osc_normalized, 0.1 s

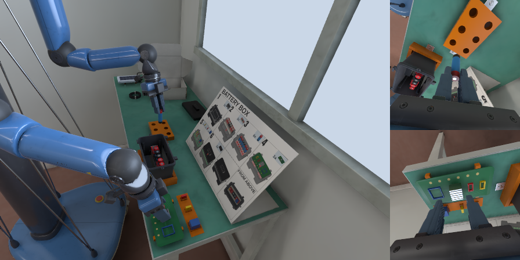R 480 -273 68, 35 11 -93, -31 95 0, 44. L 444 138 153, 21 -23 -95, 75 66 1, 17. Base. Camera 505 -624 621, 10 80 -60, 99 -6 8

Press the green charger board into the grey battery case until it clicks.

[0.000, 0.000, 0.000, 0.000, 0.000, 0.000, 0.07, -0.010, -0.130, 0.059, -0.009, -0.001, -0.088, 0.80, 0.000, 0.000, 0.000]
